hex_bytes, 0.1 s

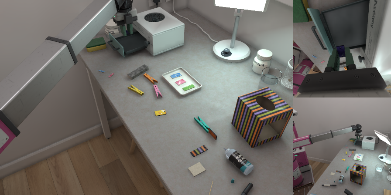R -122 581 1054, 0 100 0, 89 0 46, 19. Camera 690, -4 69 72, 100 6 0

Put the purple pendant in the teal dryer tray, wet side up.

8377FC8B78037FE7EBDC8
